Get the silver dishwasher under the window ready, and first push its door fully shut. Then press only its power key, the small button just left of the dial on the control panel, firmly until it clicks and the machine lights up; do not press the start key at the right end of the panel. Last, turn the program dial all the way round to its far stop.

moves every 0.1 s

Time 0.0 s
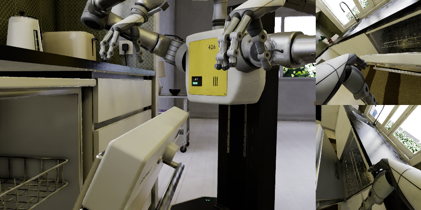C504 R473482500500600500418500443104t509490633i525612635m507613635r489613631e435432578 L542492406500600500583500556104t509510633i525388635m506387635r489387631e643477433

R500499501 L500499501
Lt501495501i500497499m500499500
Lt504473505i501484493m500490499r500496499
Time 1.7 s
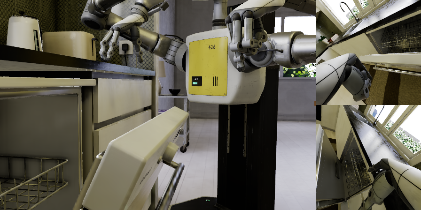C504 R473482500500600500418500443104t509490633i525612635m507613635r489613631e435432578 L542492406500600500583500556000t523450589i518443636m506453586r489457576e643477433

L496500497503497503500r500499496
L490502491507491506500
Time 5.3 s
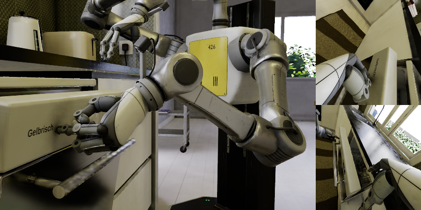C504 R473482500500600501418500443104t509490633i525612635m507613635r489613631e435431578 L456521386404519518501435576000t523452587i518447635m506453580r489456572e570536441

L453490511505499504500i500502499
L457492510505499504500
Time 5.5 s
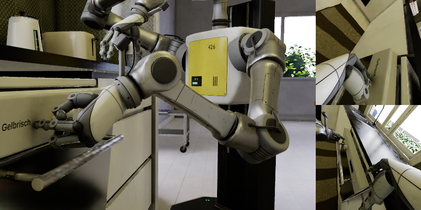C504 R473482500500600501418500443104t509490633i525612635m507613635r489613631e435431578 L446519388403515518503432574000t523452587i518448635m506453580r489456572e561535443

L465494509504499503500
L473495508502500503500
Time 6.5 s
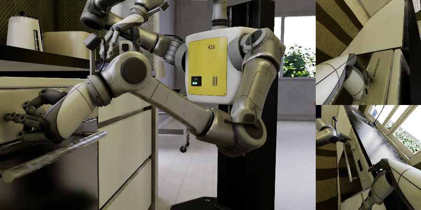C504 R473482500500600500418500443104t509490633i525612635m507613635r489613631e435431578 L433518390402510518506429570000t522453587i519451634m506453580r489456572e551532445

L501497501
hold
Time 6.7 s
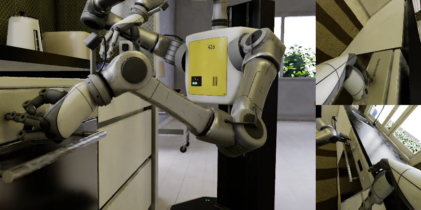C504 R473482500500600500418500443104t509490633i525612635m507613635r489613631e435431578 L433517390402510518506429570000t522453587i519451634m506453580r489456572e551532445

hold
L502499503
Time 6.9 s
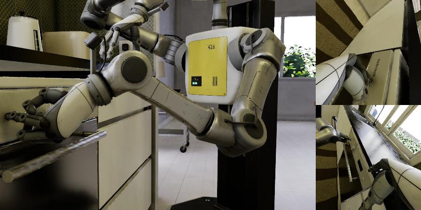C504 R473482500500600500418500443104t509490633i525612635m507613635r489613631e435431578 L434517390402510518506429570000t522453587i519451634m506453580r489456572e551532445

L511500513
L519500524501500500500e518517506
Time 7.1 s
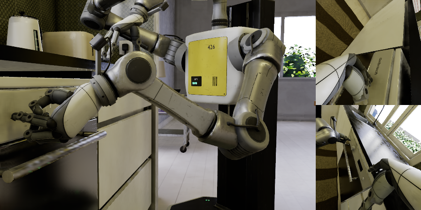C504 R473482500500600501418500443104t509490633i525612635m507613635r489613631e435431578 L437518394402510518505429570000t522453587i519451634m506453580r489456572e553534446

R501499501 L517500530501500501500e516517509
R501499501 L510500531
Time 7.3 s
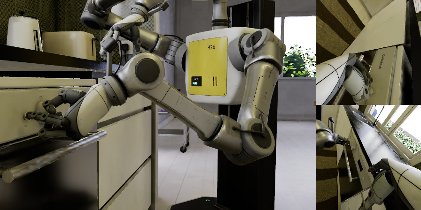C504 R473482500500600500418500443104t509490633i525612635m507613635r489613631e435431578 L439518399402510518505429570000t522453587i519451634m506453580r489456572e557539448

L499500525
L492500518501501501500
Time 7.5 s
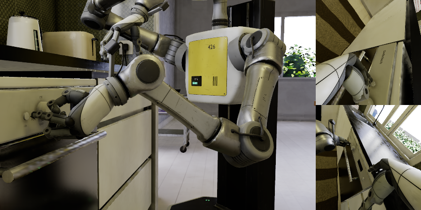C504 R473482500500600500418500443104t509490633i525612635m507613635r489613631e435431578 L439518405402509518506428570000t522453587i519451634m506453580r489456572e557541451

L489499511
L491499505
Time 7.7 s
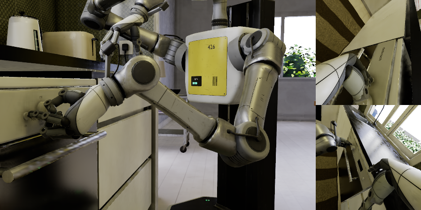C504 R473482500500600500418500443104t509490633i525612635m507613635r489613631e435431578 L437518407402509518507428569000t522453587i519451634m506453580r489456572e555541452

hold
hold
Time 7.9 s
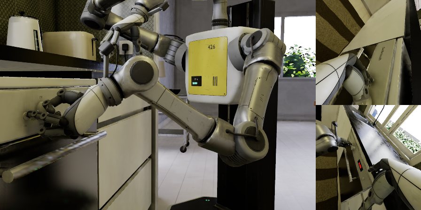C504 R473482500500600500418500443104t509490633i525612635m507613635r489613631e435431578 L436518407402508518507428569000t522453587i519451633m506453580r489456572e554541452

hold
L508498501500500501500
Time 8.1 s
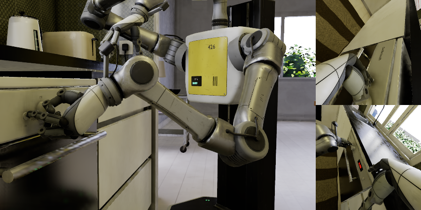C504 R473482500500600500418500443104t509490633i525612635m507613635r489613631e435431578 L437518407402508519507428569000t522453587i519451634m506453580r489456572e554541452

L518498502500500502500
L525498508501500503500
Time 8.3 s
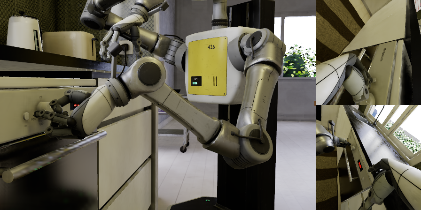C504 R473482500500600500418500443104t509490633i525612635m507613635r489613631e435431578 L441518407402507518508428569000t522453587i519451633m506453580r489456572e557543452

L528497516501500504500
L525496525501500505500e521517512
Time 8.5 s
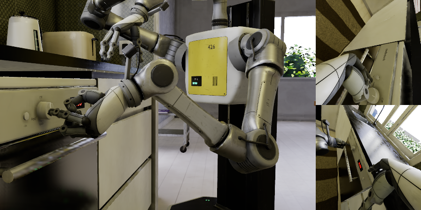C504 R473482500500600500418500443104t509490633i525612635m507613635r489613631e435431578 L447517412402503518510428568000t522453587i519451633m506453580r489456572e562547455

L519495530501501504500
L510496520500501502500
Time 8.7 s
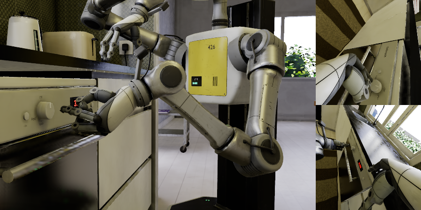C504 R473482500500600500418500443104t509490633i525612635m507613635r489613631e435432578 L451516418402501518512428568000t522453587i519451633m506453580r489456572e566550458

L503498507
hold
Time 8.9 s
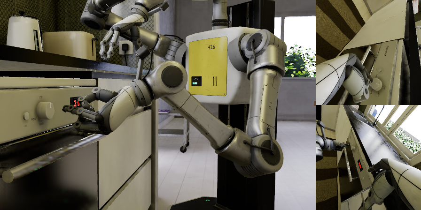C504 R473482500500600500418500443104t509490633i525612635m507613635r489613631e435431578 L451516418402501518512428568000t522453587i519451633m506453580r489456572e567551459

hold
Li500499500
Lt500498506i499490503m500500504
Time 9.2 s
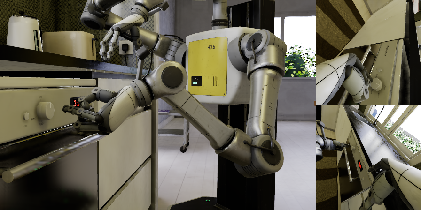C504 R473482500500600500418500443104t509490633i525612635m507613635r489613631e435432578 L451516418402501519513428568000t522453587i519451633m506453580r489456572e567551458

Lt496508531i498473506m499499522
Lt490533546i500452504m499477544
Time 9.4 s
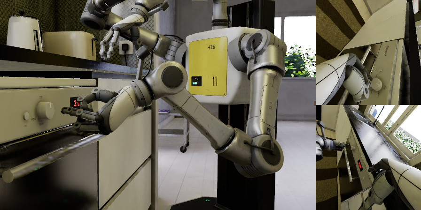C504 R473482500500600500418500443104t509490633i525612635m507613635r489613631e435431578 L451516418402501519513428568000t522452591i519446635m506453583r489456572e567551458

Lt488553537i503448499m500442547
Lt491545515i506465496m501446529
